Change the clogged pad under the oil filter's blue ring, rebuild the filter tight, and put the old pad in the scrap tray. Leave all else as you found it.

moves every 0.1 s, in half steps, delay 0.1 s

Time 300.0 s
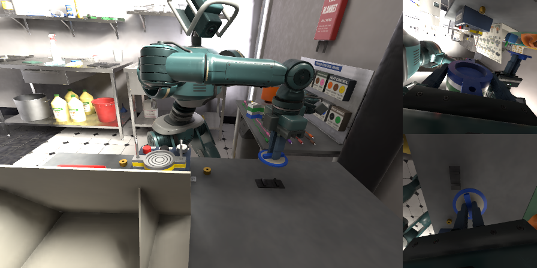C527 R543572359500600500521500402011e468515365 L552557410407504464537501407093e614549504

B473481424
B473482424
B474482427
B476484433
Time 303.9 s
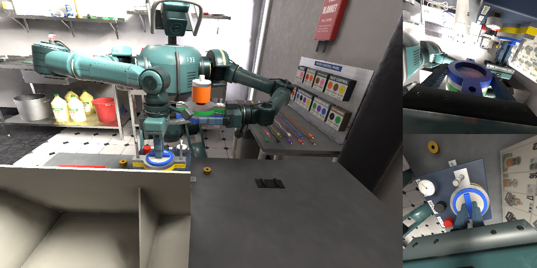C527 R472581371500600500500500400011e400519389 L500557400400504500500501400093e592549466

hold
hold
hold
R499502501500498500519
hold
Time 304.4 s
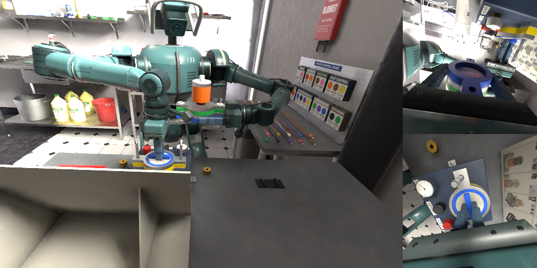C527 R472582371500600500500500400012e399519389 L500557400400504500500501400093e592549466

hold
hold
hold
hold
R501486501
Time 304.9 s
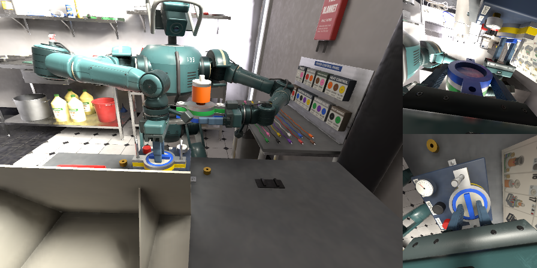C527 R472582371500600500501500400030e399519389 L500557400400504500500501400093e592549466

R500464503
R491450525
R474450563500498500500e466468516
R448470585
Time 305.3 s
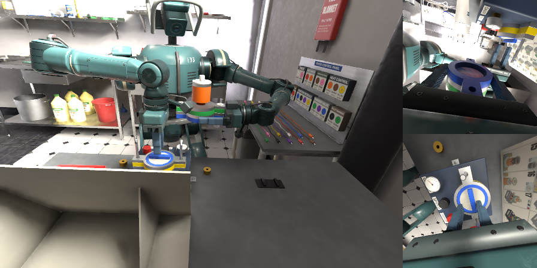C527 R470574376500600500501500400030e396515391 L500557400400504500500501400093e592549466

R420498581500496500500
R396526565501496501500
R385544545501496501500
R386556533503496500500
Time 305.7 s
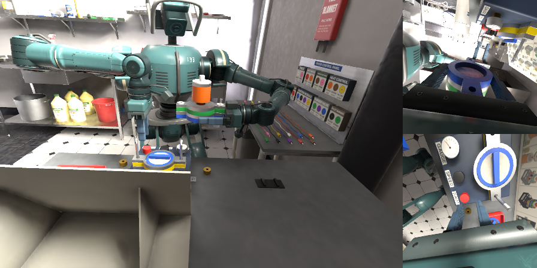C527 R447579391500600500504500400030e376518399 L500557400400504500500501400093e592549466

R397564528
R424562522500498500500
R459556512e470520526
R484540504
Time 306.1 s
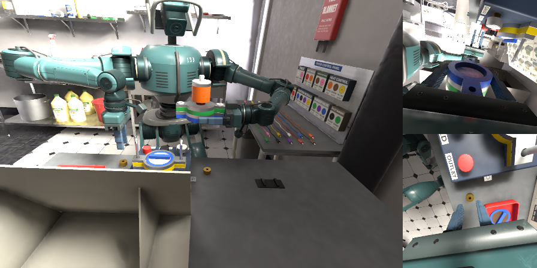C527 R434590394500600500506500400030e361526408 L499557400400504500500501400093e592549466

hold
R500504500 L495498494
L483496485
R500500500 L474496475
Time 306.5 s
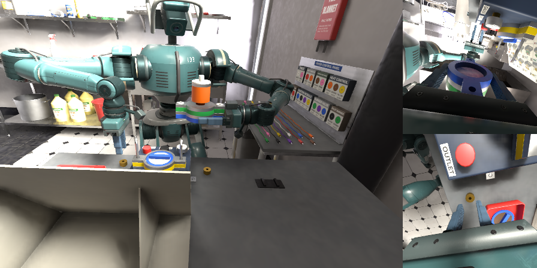C527 R434592394500600500506500400030e361526409 L497557398400504500500501400093e591549464

L467496468
L464496462
L462496462
L460496461
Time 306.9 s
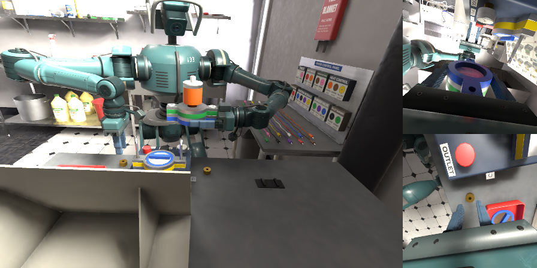C527 R434592394500600500506500400030e360526409 L490557391400504500500501400093e585550455

L460496461
L463496461
L463496461
L462496462
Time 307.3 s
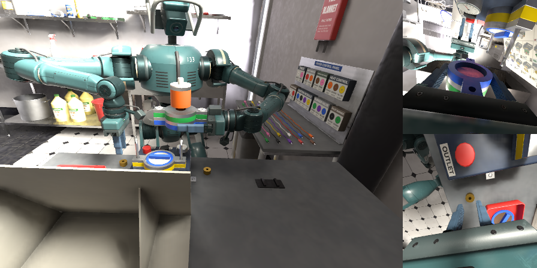C527 R434592394500600500506500400030e360526409 L482557382400504500500501400093e578550447

L462496462
L462496462
L462496462
L464500465
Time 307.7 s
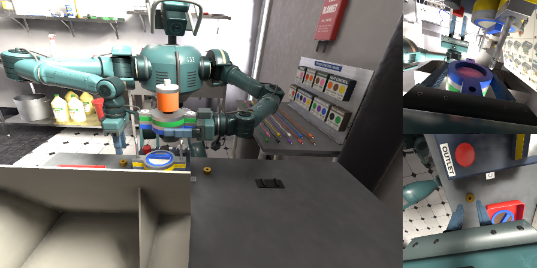C527 R434592394500600500506500400030e360526409 L475557375400505500500501400093e569550439

L473508471
L482516481
L492520491
L499516499
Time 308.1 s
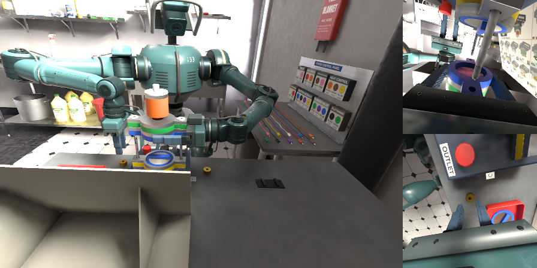C527 R434592394500600500506500400030e360526409 L471560370400505500500501400093e563552435

L500506500
hold
hold
hold
hold
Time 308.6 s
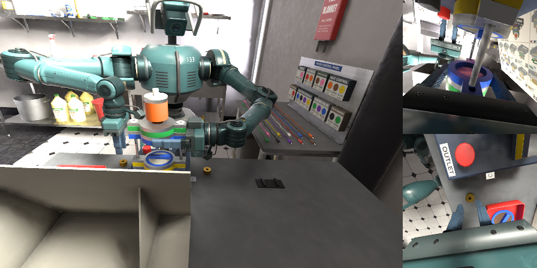C527 R434592394500600500506500400030e360526409 L471562370400505500500501400093e563553435

hold
L501494501
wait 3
L500502503
L498508504
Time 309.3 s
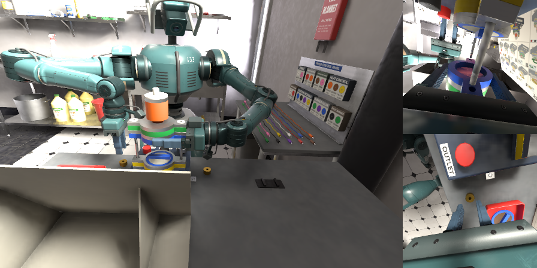C527 R434592394500600500506500400030e360526409 L471561370400505500500501400093e563553435

L499512501
L499512501
hold
hold
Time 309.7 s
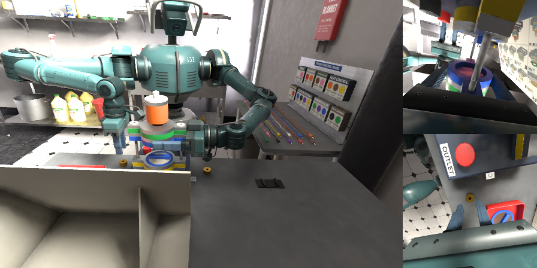C527 R434592394500600500506500400030e360526409 L470564371400505500500501400093e563554436

hold
hold
L500502500
L500508500
L500512500
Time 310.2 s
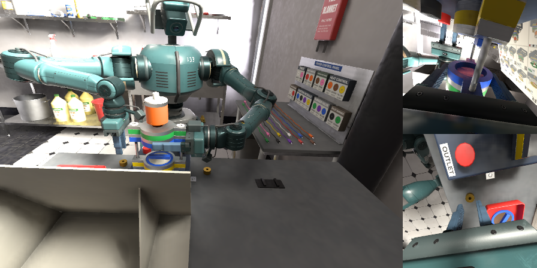C527 R434592394500600500506500400030e360526409 L471565371400505500500501400093e563555436

L500508500
L500506500
L500504500
L500502500
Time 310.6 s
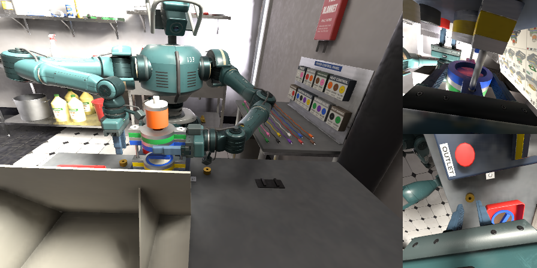C527 R434592394500600500506500400030e360526409 L471567371400505500500501400093e562556436

L500500500
L500500497497498503500
L500500497496498501500
L500498497496500501500
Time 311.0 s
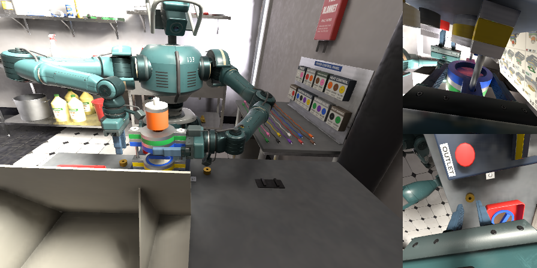C527 R434592394500600500506500400030e360526409 L470568371400504499501500400093e562556436

hold
hold
L500506497
L500516497
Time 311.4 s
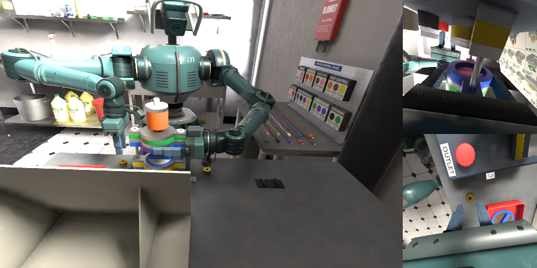C527 R434592394500600500506500400030e360526409 L470568371400504500500499400093e562557436

L500524497
L500524497
L500526497501500501500
L500526497
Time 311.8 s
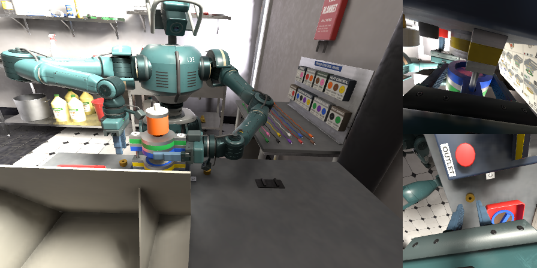C527 R434592394500600500506500400030e360526409 L471574371400504500500499400093e560559436

L500522497
L500520497
L500516497
L500512497
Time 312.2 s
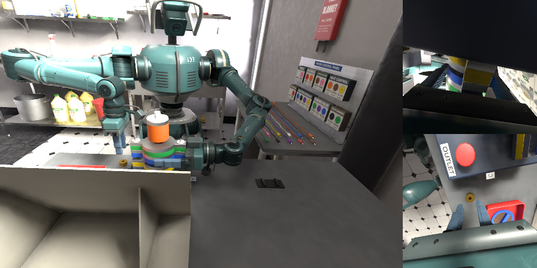C527 R434592394500600500506500400030e360526409 L471578371400504500500499400093e559562436

L500506497501500501500
L500502497503498500500
hold
hold
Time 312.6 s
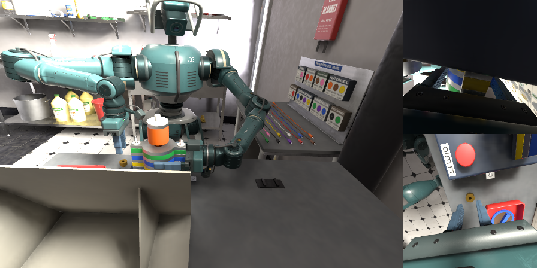C527 R434592394500600500506500400030e360526409 L471579371400504500500501400093e559562436

L500502497500500500500
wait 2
L500496497
L500490497497500500500
hold
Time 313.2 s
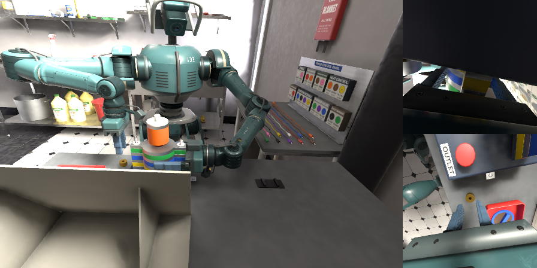C527 R434592394500600500506500400030e360526409 L470579371400504500500500400093e559562436

hold
L500496497
L500500497
L500502497
L500502497
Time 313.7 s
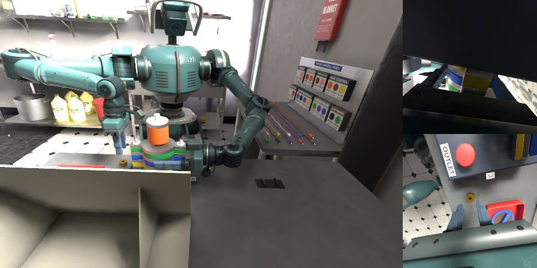C527 R434592394500600500506500400030e360526409 L471579371400504500500500400093e559562436

L500502497
L500502497501498501500
hold
hold
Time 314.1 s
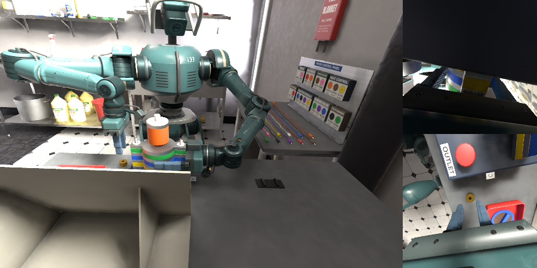C527 R434592394500600500506500400030e360526409 L470579371400504500500501400093e559562436

R500500500501498501516 L499504499500500497516
hold
R500500500500500500500
L500504500500500500500
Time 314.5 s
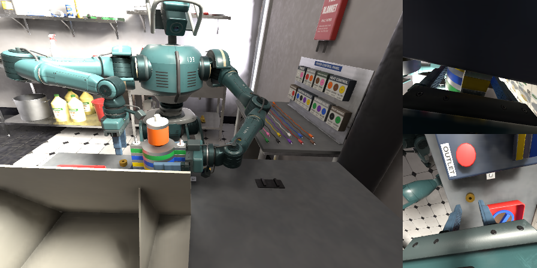C527 R434592394500600501507501400046e361526408 L470579370400505500500501400107e559562436

R500502500 L504502502
R501518499 L521496502
R501534499 L541492503
R500548500 L564488500
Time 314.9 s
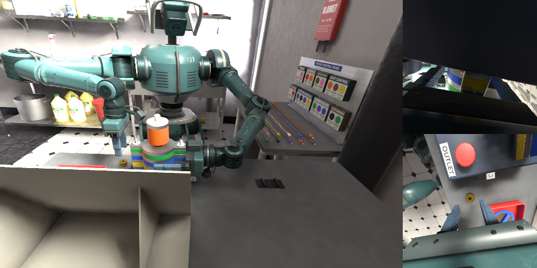C527 R434594394500600500506500400046e361527408 L473579371400505500500501400109e561561437

R500552500 L576486502
R500548500 L571486502
R500536500 L551490502
R499520499 L525496501500500500500
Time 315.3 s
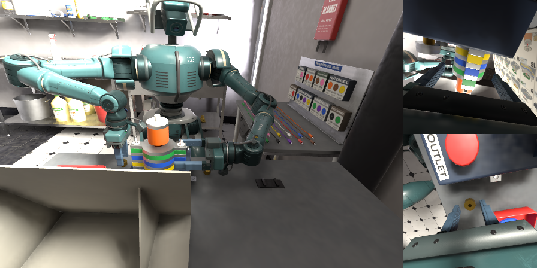C527 R434605394500600500506500400046e362531407 L488576371400505499501501400109e568559441

L508500500
hold
hold
hold
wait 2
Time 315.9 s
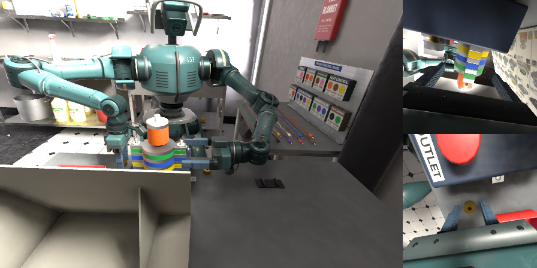C527 R434606394500600500506500400046e362531407 L489576371400505499501501400109e568559441

L499502499
hold
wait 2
R500500500500500500460 L500500500500500500460
R500500500500500500460 L500500500500500500460
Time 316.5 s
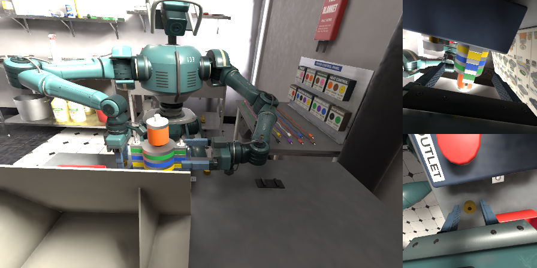C527 R434606394500600500506500400041e362531407 L489576371400505499501501400102e568559441

R500500500500500500460 L500500500500500500460
R500500500500500500464 L500500500500500500460
L500500500500500500460
L500500500500500500466
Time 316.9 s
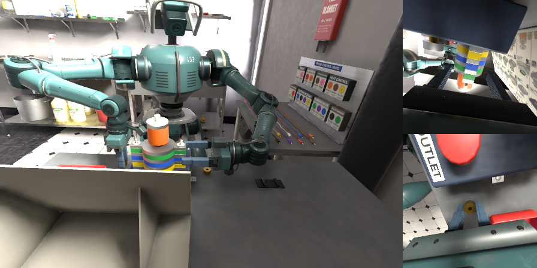C527 R434606394500600500506500400026e362531407 L489576371400505499501501400071e568559441

hold
hold
hold
hold
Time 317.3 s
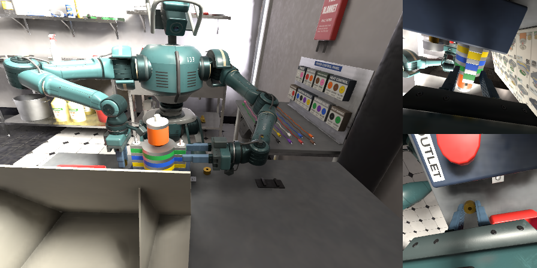C527 R434606394500600500506500400025e362531407 L489576371400505499501501400046e568559441

R501490501 L505506506498500486500
R501470501 L512518516498502460500
R501444499 L522528526498502433500
R501424499 L532536533496504414500
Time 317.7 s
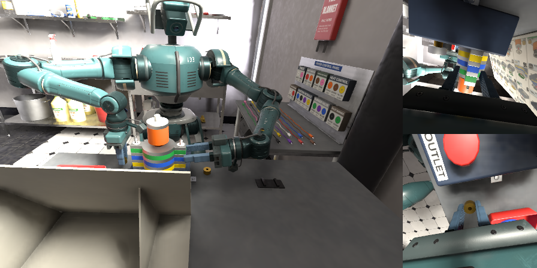C527 R434600394500600500506500400025e361529407 L491580374405530500500500400046e573550442

R503414497500504500500e500468506 L538540538496504405500
R509412492500510500500e504460502 L543540539497506401500
R519414479500522500500 L547536535499504402500e461360482
R531414466501534501500 L549534534497504401500e433360478
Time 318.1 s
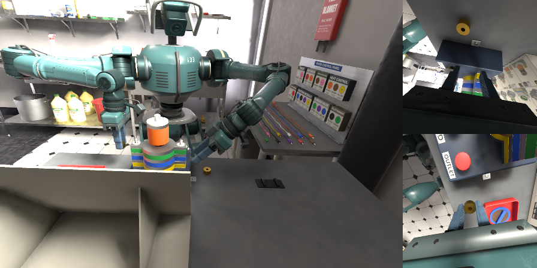C527 R436582392500600500498500400025e362522407 L500588381445584501496499400046e572522440

R545416452500548500500 L549526531497504409500
R560422438500562500500 L544518527495504422500
R567430428500570500500 L532512519497502445500
R569436427500572500500 L514506509
